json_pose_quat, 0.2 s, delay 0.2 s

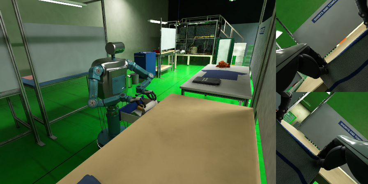R 541 -94 843, 68 15 -72, 70 15 70, 1, tips 16 36 125, 22 52 126, 5 52 127. L 533 96 842, 70 -3 -72, -72 3 -70, 1, tips 15 -36 124, 22 -52 126, 4 -52 126. Base. Camera 1255 -1108 1435, -57 75 -34, 80 60 -3
{"right": {"position": [0.541, -0.094, 0.843], "rotation": [0.237, 0.582, 0.721, 0.292], "gripper": 0.001, "thumb": [0.016, 0.036, 0.125], "index": [0.022, 0.052, 0.126], "middle": [0.005, 0.052, 0.127]}, "left": {"position": [0.533, 0.096, 0.842], "rotation": [0.260, -0.641, 0.669, -0.272], "gripper": 0.001, "thumb": [0.015, -0.036, 0.124], "index": [0.022, -0.052, 0.126], "middle": [0.004, -0.052, 0.126]}, "base": [0.000, 0.000, 0.000]}

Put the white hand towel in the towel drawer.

{"right": {"position": [0.539, -0.094, 0.833], "rotation": [0.223, 0.553, 0.745, 0.299], "gripper": 0.000, "thumb": [0.021, 0.076, 0.104], "index": [0.018, 0.023, 0.110], "middle": [0.005, 0.035, 0.117]}, "left": {"position": [0.528, 0.096, 0.832], "rotation": [0.252, -0.641, 0.673, -0.268], "gripper": 0.000, "thumb": [0.020, -0.075, 0.104], "index": [0.018, -0.023, 0.110], "middle": [0.005, -0.038, 0.118]}}
